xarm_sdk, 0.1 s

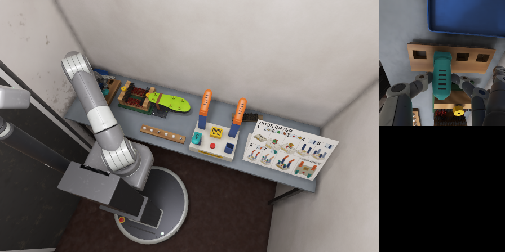R 514 425 100, 5 -16 -99, 100 1 5, 37, tips 0 -31 175, 30 118 162, 0 29 178, -30 118 162. Base. Camera -163 -384 1368, 42 13 -90, 29 -96 -1
arm.set_servo_cartesian([513.6, 425.1, 100.0, 177.3, 9.3, 90.0])
arm.set_gripper_position(206)
arm.move_thumb(0.0, -30.9, 175.2)
arm.move_index(30.3, 118.3, 162.5)
arm.move_middle(0.0, 29.4, 177.6)
arm.move_ring(-30.3, 118.1, 162.2)
base.move(0.0, 0.0, 0.0)

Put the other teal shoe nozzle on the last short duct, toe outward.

arm.set_servo_cartesian([513.7, 424.4, 130.7, 177.2, 9.2, 90.0])
arm.set_gripper_position(122)
arm.move_thumb(0.0, -1.4, 163.5)
arm.move_index(30.3, 110.3, 168.5)
arm.move_middle(0.0, -15.5, 155.8)
arm.move_ring(-30.3, 110.1, 168.2)
